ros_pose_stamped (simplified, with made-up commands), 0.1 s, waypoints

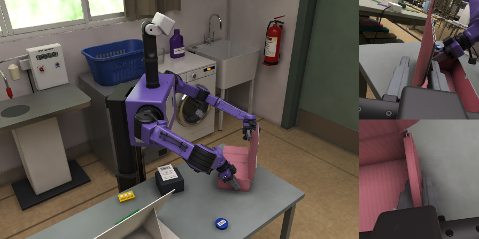R 472 -114 830, 57 -2 -82, -3 -100 0, 13. L 552 152 945, 4 -100 -1, -99 -4 12, 30. Base. Camera 400 -1347 1889, -15 86 -49, 99 15 -3
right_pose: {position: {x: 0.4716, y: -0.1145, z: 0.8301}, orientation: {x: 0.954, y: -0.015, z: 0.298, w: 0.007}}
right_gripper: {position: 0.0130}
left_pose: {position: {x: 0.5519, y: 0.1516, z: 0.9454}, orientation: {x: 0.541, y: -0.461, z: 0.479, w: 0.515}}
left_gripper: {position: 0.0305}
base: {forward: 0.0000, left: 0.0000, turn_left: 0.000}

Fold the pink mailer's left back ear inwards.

right_pose: {position: {x: 0.4730, y: -0.1152, z: 0.8224}, orientation: {x: 0.956, y: -0.013, z: 0.292, w: 0.003}}
right_gripper: {position: 0.0044}
left_pose: {position: {x: 0.5631, y: 0.1960, z: 0.9360}, orientation: {x: 0.541, y: -0.459, z: 0.479, w: 0.516}}
base: {forward: 0.0003, left: 0.0000, turn_left: 0.000}
